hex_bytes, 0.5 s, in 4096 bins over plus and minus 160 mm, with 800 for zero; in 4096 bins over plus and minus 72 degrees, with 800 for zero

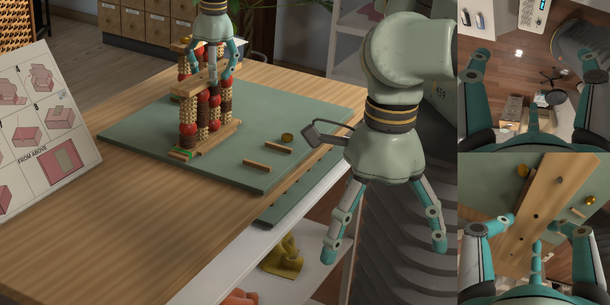R -18 642 1552, 0 100 0, 85 0 -52, 53, tips 0 -43 147, 22 20 144, -23 20 144. L 198 516 759, 0 100 0, -19 0 98, 142, tips 0 82 147, 71 -41 147, -71 -41 147. Base. Camera 826, 2 48 88, 100 -3 0

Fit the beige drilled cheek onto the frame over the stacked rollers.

7FD7FC87D800800800BC08008137F37E07F07F98227F07F6800800800800800800000800800800800800800800800800800800800
